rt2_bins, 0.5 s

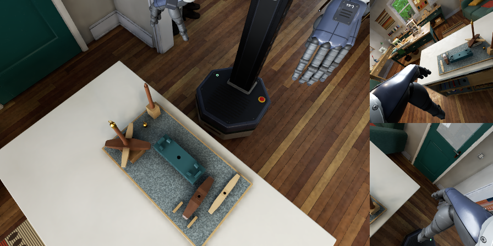R 472 -119 261, 2 2 -100, 3 -100 -1, 96, tips 15 -12 123, 21 106 124, 4 106 125, -13 107 122, -28 104 102. L 418 252 319, 6 -4 -100, -98 -17 -5, 96, tips 15 12 123, 21 -106 124, 4 -106 125, -13 -107 122, -28 -104 102. Base. Camera 873 240 733, -34 -27 -90, -58 81 -2

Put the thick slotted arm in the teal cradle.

0 132 128 127 128 129 128 0 128 128 128 128 128 128 128 128 128 128 128 128 128 128 128 132 128 127 128 128 128 0 128 128 128 128 128 128 128 128 128 128 128 128 128 128 128 196 119 128
